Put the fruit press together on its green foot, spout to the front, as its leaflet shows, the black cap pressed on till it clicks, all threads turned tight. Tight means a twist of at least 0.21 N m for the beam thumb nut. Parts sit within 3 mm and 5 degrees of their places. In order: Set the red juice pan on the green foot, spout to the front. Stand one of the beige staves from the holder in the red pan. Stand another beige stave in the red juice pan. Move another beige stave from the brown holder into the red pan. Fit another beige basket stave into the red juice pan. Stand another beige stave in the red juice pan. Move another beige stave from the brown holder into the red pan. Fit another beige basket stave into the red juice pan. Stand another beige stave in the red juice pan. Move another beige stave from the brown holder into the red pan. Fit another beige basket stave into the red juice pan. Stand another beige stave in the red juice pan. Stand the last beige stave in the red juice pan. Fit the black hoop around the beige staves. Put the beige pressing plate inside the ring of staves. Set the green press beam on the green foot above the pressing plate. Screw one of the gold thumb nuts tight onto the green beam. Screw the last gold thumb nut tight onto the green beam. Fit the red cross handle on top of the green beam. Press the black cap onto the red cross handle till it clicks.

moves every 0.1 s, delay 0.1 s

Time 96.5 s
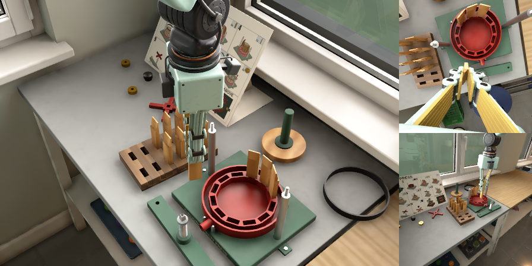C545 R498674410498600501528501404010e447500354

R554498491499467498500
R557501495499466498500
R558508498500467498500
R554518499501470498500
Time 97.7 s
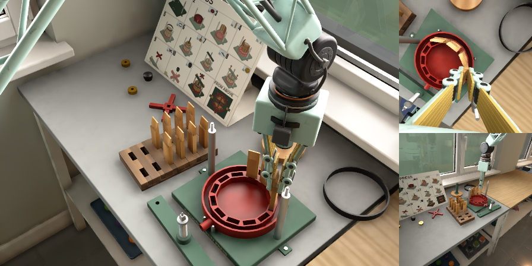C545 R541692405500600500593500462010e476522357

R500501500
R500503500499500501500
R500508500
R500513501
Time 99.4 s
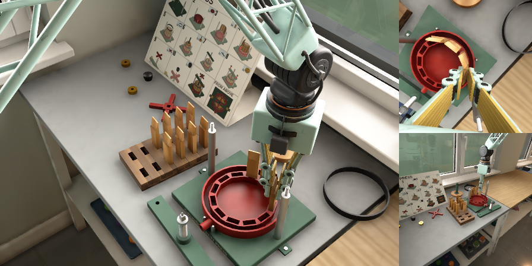C545 R540698405499600499593500463018e479525359

R500496500
R501486501
R500475501
R499469501
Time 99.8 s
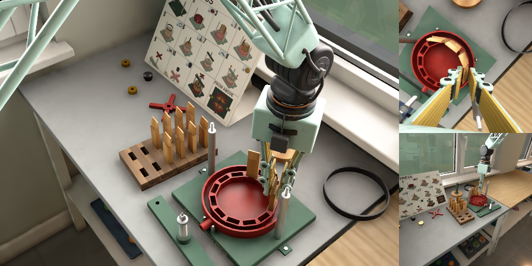C545 R541696405500600499593500463017e478524358

R492469502500497501500
R480472507500492501500
R466475512500487500500
R453478518500482500500
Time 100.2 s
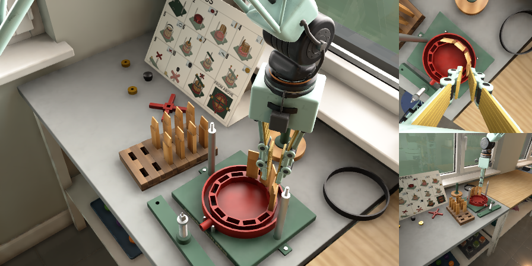C545 R537683407499600500595501468017e471516355

R446483522500479501500
R443488526499478501500
R444494530499477501500
R445500534500476501500
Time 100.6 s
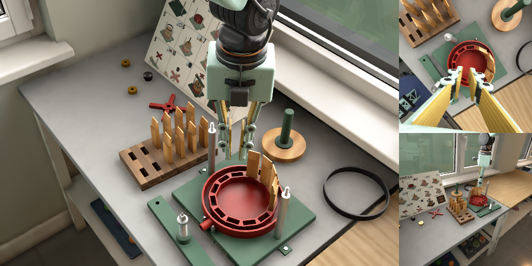C545 R518676414501600500600499492017e455507358

R448507538500476502500
R451514540500477502500
R456519541500478502500
R462522537501481502500
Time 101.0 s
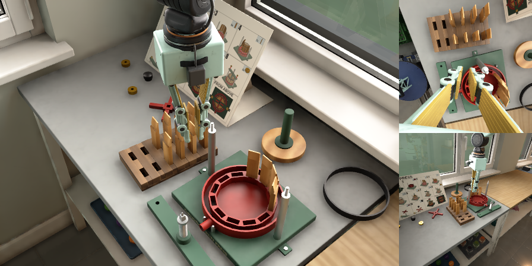C545 R492677431502600499595499531017e443506368

R471523531501485502500
R482523520502490502500
R490518511502495501500
R496510504502498501500
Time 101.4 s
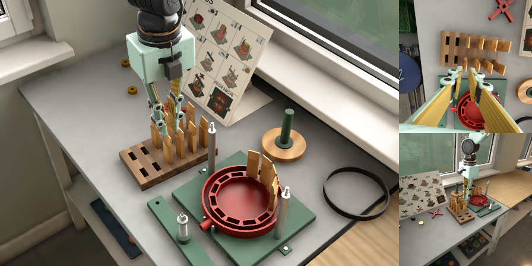C545 R479686444501600499585500552017e438512379

hold
hold
hold
R500514500
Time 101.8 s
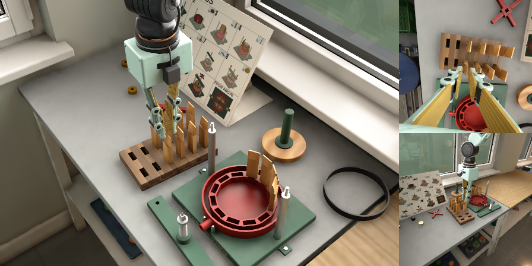C545 R478689445500600500584500554017e439514380

R500527500
R501534500
R500528499
R500516499
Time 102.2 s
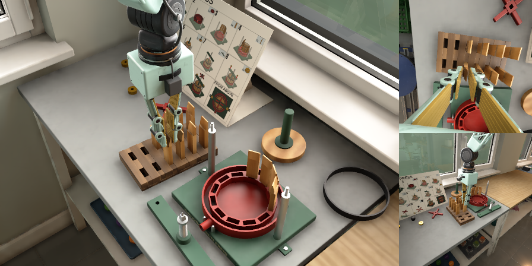C545 R478697445500600500584500554017e442519385

R500507500500500500483
hold
hold
hold
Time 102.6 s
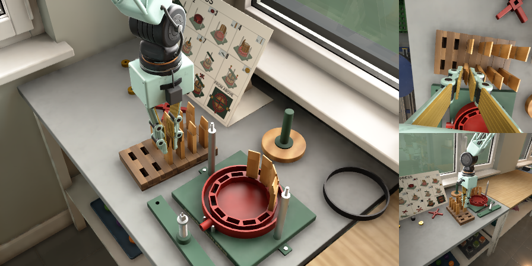C545 R478702445500600500584500554015e443522387

R500498500
R500487500
R500475499500501500500
R502469493500505500500
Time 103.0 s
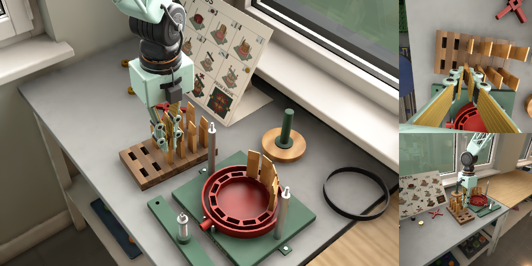C545 R478702445500600500584500554010e442520386

R506471486500512500500
R510476474500522500500
R514481464499532501500
R518487460499537501500
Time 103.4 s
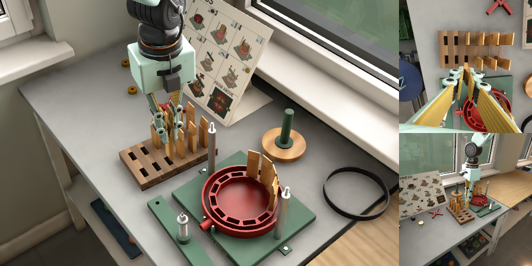C545 R480690440500600501591499542010e440511376

R521490461499539501500
R523492468498540500500
R526492477498541500500
R530492487498541500500
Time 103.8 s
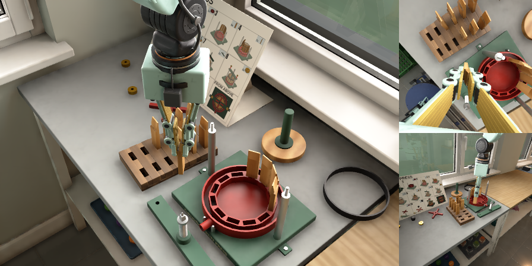C545 R489683423500600502598501480010e445505365

R533492494498540500500
R537492504499540499500
R539492512499540499500
R540496519500539499500
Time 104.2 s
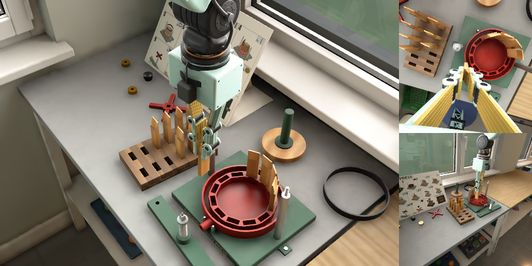C545 R503680420499600500569501427010e451507362

R539505522500536498500
R531518518500528498500
R521529513501519498500
R510532507502510498500
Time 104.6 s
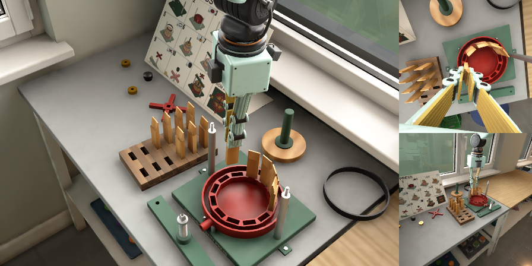C545 R518680427498600499527499404010e460516367

R503527503502504498500
R500516501
hold
hold
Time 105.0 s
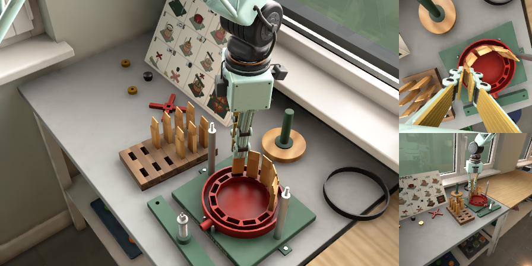C545 R522692430500600500513500401010e465523371

hold
R499502500
R499504500499499500500
R500509500
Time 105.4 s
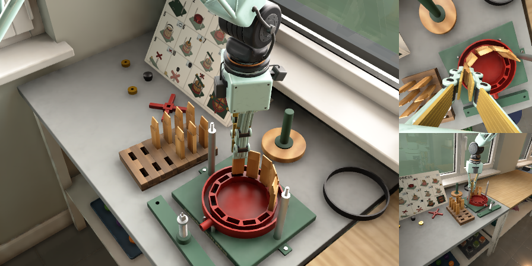C545 R522693430500600500514500401010e465523371

R500513500
R500514500
R500512500
R500508500
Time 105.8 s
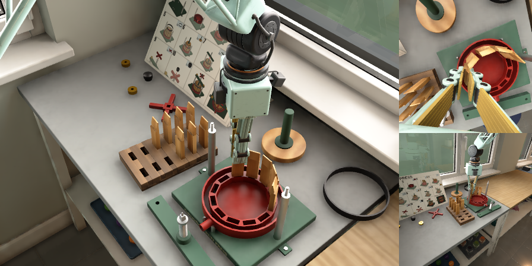C545 R522697430500600499514499401010e466526373

hold
hold
R500500500
hold
hold
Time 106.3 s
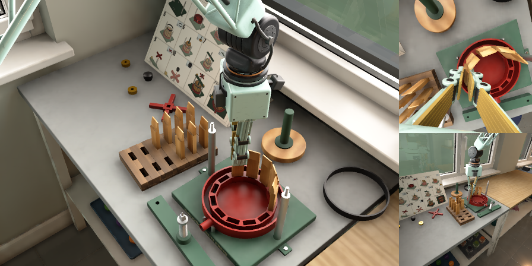C545 R522699430500600499514499401010e467526374

hold
R500500500500500500510
R500500500500500500507
hold
hold
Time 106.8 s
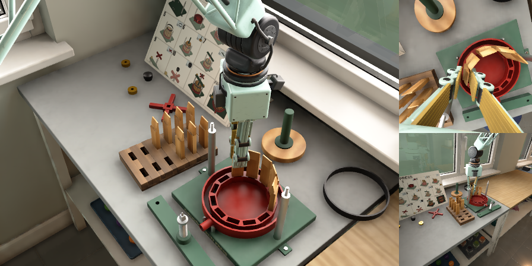C545 R522699430500600499514499401020e467526374

R500496500
R500486500
R500472500
R500456500
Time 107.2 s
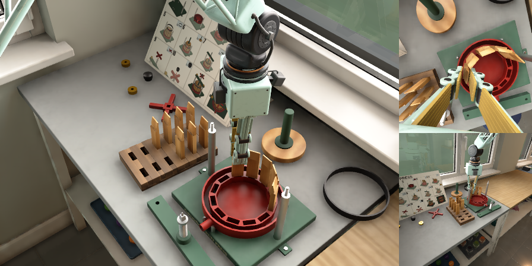C545 R522695430500600499514499401017e466525373

R498447501500502500500
R492445504500505501500
R484453509499509501500
R474468515499516501500
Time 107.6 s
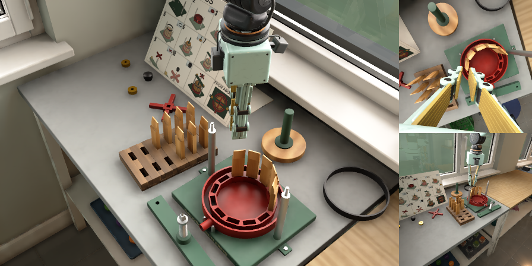C545 R519673431500600500509500400017e458514366

R465484521499522501500
R457498525499528501500
R451507528500531500500
R448514529500532500500
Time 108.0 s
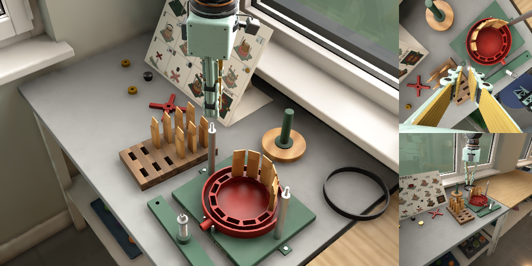C545 R506667438500600499480499402017e448509367

R449520529500532501500
R451525529501531501500
R454528526501529501500
R460529522501525501500
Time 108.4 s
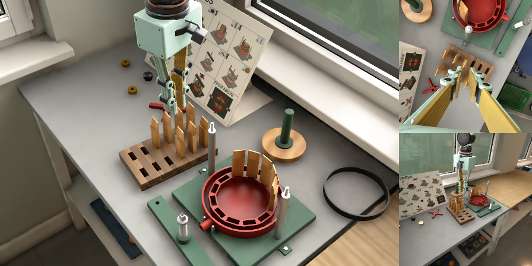C545 R481676452501600499433500426017e437511377

R470529517502520501500
R481525511502512501500
R490519505501506502500
R497511502
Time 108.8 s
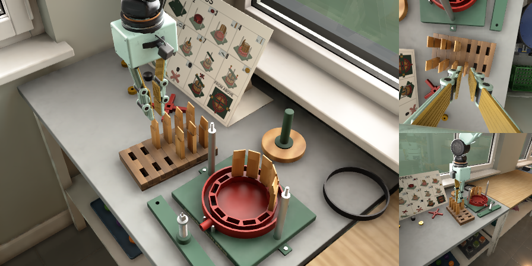C545 R470687458501600499416500445017e432516387

R500503500
hold
R500501500501500500500
hold
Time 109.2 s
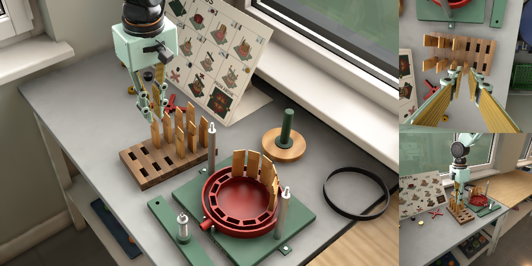C545 R469689459500600499416500446017e433518388

hold
R501513500
R500526500
R500533501
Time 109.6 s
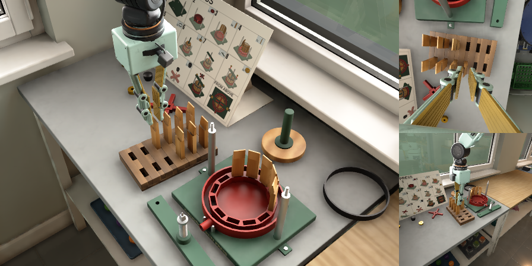C545 R469692459500600500416500446017e434518389

R499528500
R500516500
R500506500501500500483
R500500500
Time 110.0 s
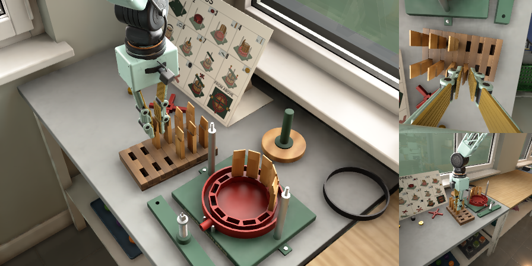C545 R469703459500600500416500446017e436525394

hold
hold
hold
hold
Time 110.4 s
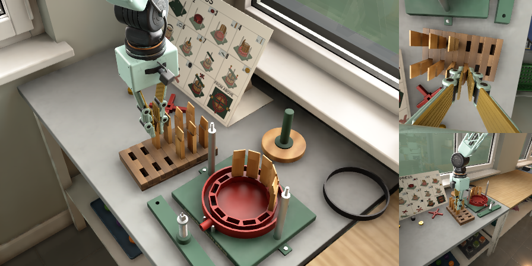C545 R469703459500600500416500446010e436525394

R500498500
R500487500
R500475499
R503466493499497500500
R507467485499492500500
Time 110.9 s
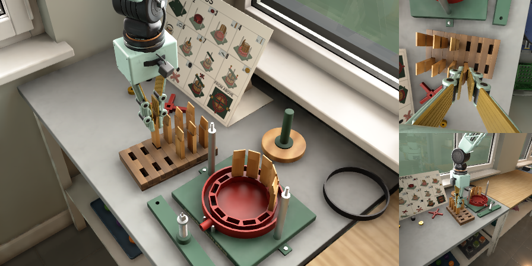C545 R469695458500600501416500446010e435521391

R514473471499484500500
R520482458499477501500
R527492449499472501500
R530498446499469500500
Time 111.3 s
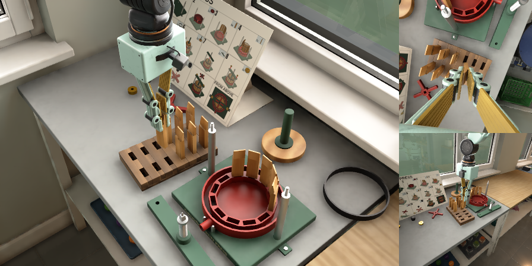C545 R475686447500600501430501428010e436512380

R533501448499469500500
R535501452498469499500
R539501456498469499500
R542501460498469499500
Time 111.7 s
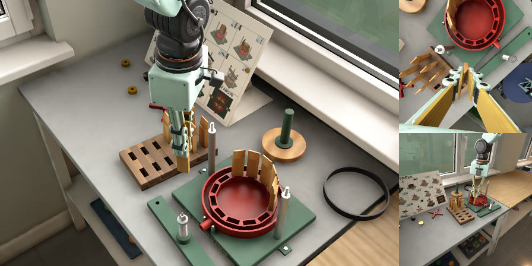C545 R491685423499600502476501403010e445507367

R547501464498469499500
R551502468498469499500
R554502471499469498500
R556502474499470498500
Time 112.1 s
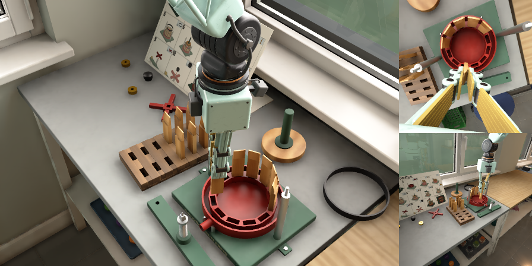C545 R512685408498600501522501403010e457508358

R552504479499473498500
R545508484499477498500
R531514489499484498500
R517516494500491498500
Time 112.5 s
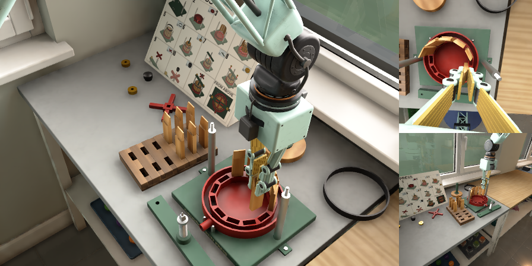C545 R532688399498600500557501418010e470514352

R507514498500496497500
R503507500
hold
R500500501500500500500
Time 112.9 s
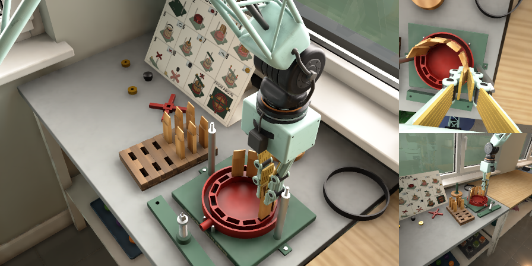C545 R535692398500600500561500421010e474517353

hold
hold
R500507500
R500514500
R500518500
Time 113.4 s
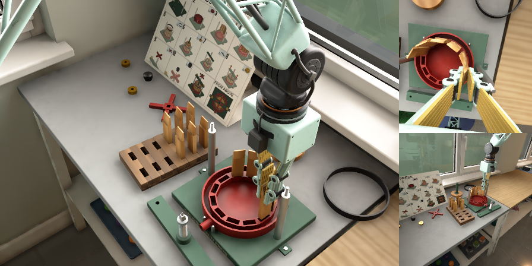C545 R535693398500600500561500421010e474518353

R500515500
R500508500500501500500
hold
hold
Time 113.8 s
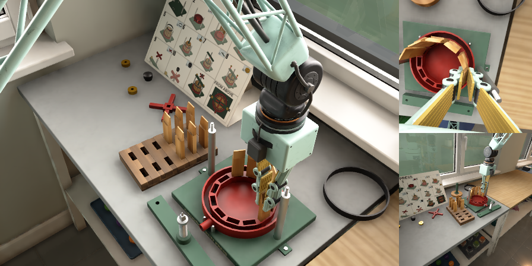C545 R535699398500600500561500421010e477521355

R500500500
hold
hold
hold
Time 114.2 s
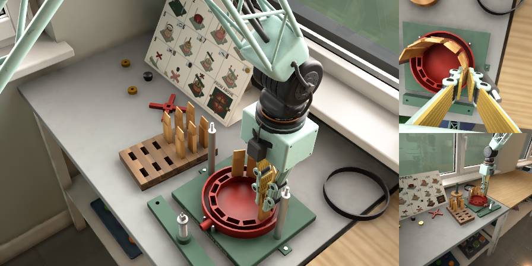C545 R535699398500600500561500421010e477521355

R500500500500500500510
R500500500500500500505
hold
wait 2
R500491500
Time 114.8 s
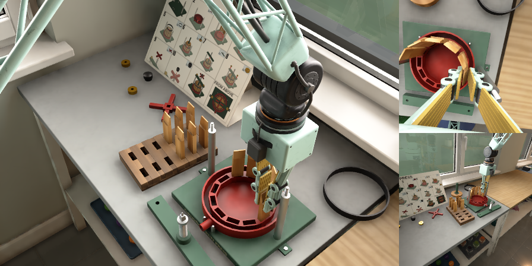C545 R535699398500600500561500421015e477521355

R500479500
R499470500500499500500
R497470501500498500500
R488476505500493501500
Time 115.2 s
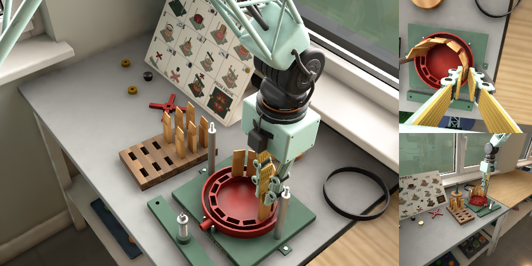C545 R535691398500600500561500421015e473517353

R476483509499486501500
R462492515499478500500
R450497520500472500500
R445499527500467501500
